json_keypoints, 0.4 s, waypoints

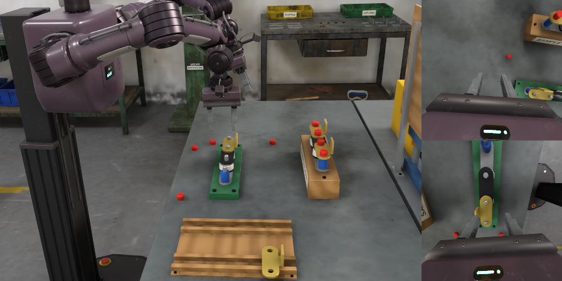R 455 31 128, 0 0 -100, -99 -17 0, 57. L 514 260 183, 34 3 -94, 11 -99 0, 41. Base. Camera 643 -1280 684, -16 90 -41, 99 15 -4
{"right": {"points": [455.2, 31.4, 247.8, 493.0, 38.0, 127.7, 416.7, 24.9, 127.9]}, "left": {"points": [473.5, 255.6, 296.2, 517.5, 229.6, 183.5, 510.6, 289.8, 183.2]}, "base": [0.0, 0.0, 0.000]}

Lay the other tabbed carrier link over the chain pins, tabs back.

{"right": {"points": [455.1, 32.0, 247.4, 493.6, 38.6, 127.5, 417.3, 24.9, 127.3]}, "left": {"points": [473.6, 255.4, 296.8, 517.6, 229.5, 184.1, 510.7, 289.8, 183.8]}, "base": [-14.2, -98.9, 0.163]}
